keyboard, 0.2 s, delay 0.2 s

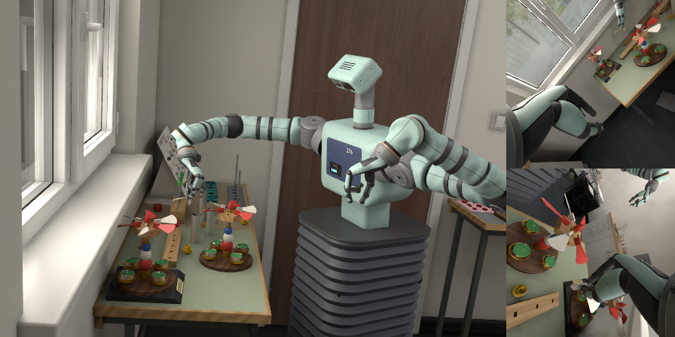R -158 485 1587, -22 94 -27, 67 -5 -74, 0, tips 13 33 104, 14 46 105, 5 38 53. L 284 347 1226, -1 100 0, 100 1 2, 7, tips 13 -25 105, 13 -54 106, 5 -37 62. Base. Camera 689, 2 23 97, 100 -9 0

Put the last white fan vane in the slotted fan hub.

R> d28 r11 s13 q8 L> x1
